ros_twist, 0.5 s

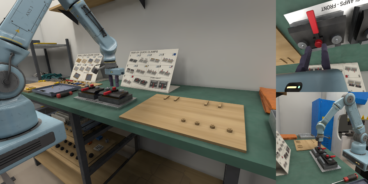R 485 -82 101, 1 0 -100, -1 100 0, 29. Base. Camera -61 -630 267, 79 55 -28, 56 -83 -6

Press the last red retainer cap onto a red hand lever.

twist: {linear: {x: -0.012, y: -0.135, z: 0.117}, angular: {x: -0.02, y: 0.00, z: -0.01}}
gripper: {position: 0.072}
cmd_vel: {linear: {x: 0.000, y: 0.000}, angular: {z: 0.000}}
